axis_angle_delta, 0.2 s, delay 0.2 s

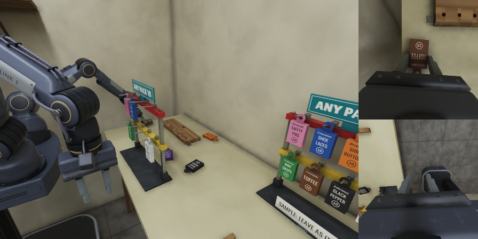R 293 -509 224, 0 0 -100, -100 -5 0, 40. L 688 315 34, 50 -4 -87, -8 -100 0, 50. Base. Camera 300 -921 559, 45 81 -38, 87 -49 -2

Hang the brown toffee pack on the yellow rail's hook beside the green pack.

right position: 0.0 0.0 0.0; rotation: 0.41 -0.91 -0.02 0.1
left position: -0.9 -0.6 4.2; rotation: -0.35 -0.03 0.94 14.1; gripper: 4.5
base: 0.0 0.0 0.0
